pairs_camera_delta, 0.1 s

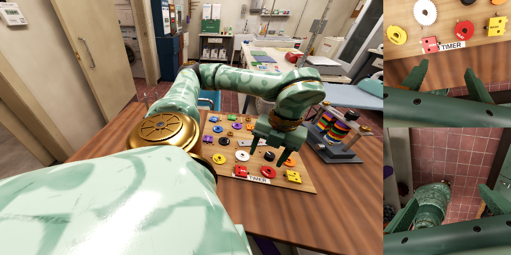R 389 435 -67, 0 78 62, 12 62 -78, 110. L 223 86 431, -1 79 62, 81 37 -46, 67. Base. Head 83 38. Camera 475, 0 -78 -62

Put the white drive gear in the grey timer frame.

R: position x=+0 y=+0 z=+0 | L: position x=-4 y=-4 z=+65 rotation rx=+0.2 ry=+6.5 rz=+4.9 | base forward=+0 left=+0 turn_left=+0.0 | head pan=-0.1 tilt=+0.0
